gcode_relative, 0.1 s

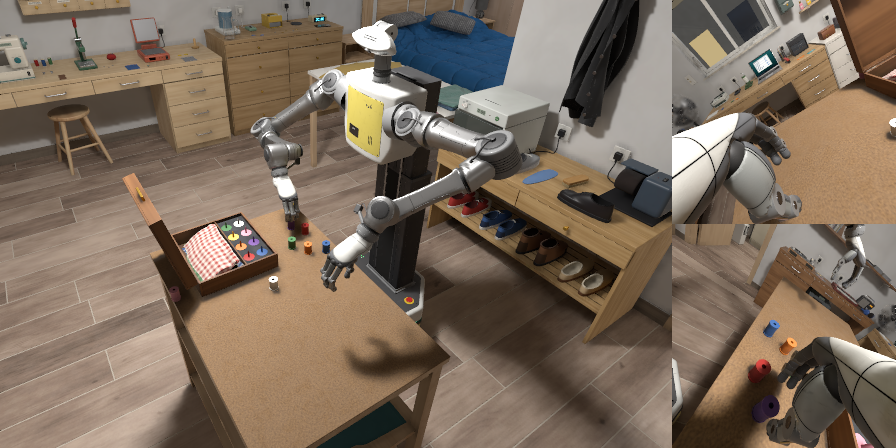R 445 -4 73, 1 0 -100, 16 99 0, 50, tips 13 18 134, 25 83 136, 6 84 136, -11 85 131. L 564 498 193, 9 -6 -99, -99 -9 -9, 50, tips 13 -18 134, 25 -83 136, 7 -83 135, -11 -84 131. Base. Camera 1090 1250 1054, -46 -67 -59, -83 55 2

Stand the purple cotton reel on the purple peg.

T1 G91 G1 X0.0 Y0.0 Z0.0 A0.0 B0.0 C0.0 S49.8
T2 G91 G1 X0.0 Y0.0 Z0.0 A0.0 B0.0 C0.0 S49.9
